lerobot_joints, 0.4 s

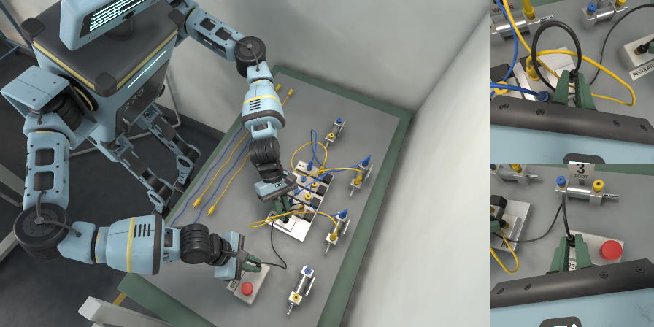R joints 119 51 -108 86 -101 33 19, 681 -289 84, 62 28 -73, 42 -91 1, 11. L joints 113 -2 -103 57 -112 39 39, 686 -116 73, 56 -40 -72, -58 -82 0, 11. Torso joints 406. Base. Camera 765 -467 939, -27 44 -86, 87 49 -1
{"right_j1.pos": 119.0, "right_j2.pos": 50.8, "right_j3.pos": -107.8, "right_j4.pos": 86.3, "right_j5.pos": -100.9, "right_j6.pos": 32.8, "right_j7.pos": 18.8, "right_grip.pos": 10, "left_j1.pos": 112.7, "left_j2.pos": -2.4, "left_j3.pos": -102.8, "left_j4.pos": 56.7, "left_j5.pos": -112.4, "left_j6.pos": 39.2, "left_j7.pos": 38.8, "left_grip.pos": 10, "t1.pos": 405.5, "forward.pos": 0.0, "left.pos": 0.0, "turn_left.pos": 0.0}

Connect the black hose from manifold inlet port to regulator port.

{"right_j1.pos": 116.7, "right_j2.pos": 49.9, "right_j3.pos": -108.1, "right_j4.pos": 84.6, "right_j5.pos": -100.9, "right_j6.pos": 31.7, "right_j7.pos": 18.1, "right_grip.pos": 0, "left_j1.pos": 112.9, "left_j2.pos": -3.2, "left_j3.pos": -102.3, "left_j4.pos": 55.2, "left_j5.pos": -110.8, "left_j6.pos": 40.5, "left_j7.pos": 37.2, "left_grip.pos": 0, "t1.pos": 404.3, "forward.pos": 0.1, "left.pos": 0.0, "turn_left.pos": 0.0}
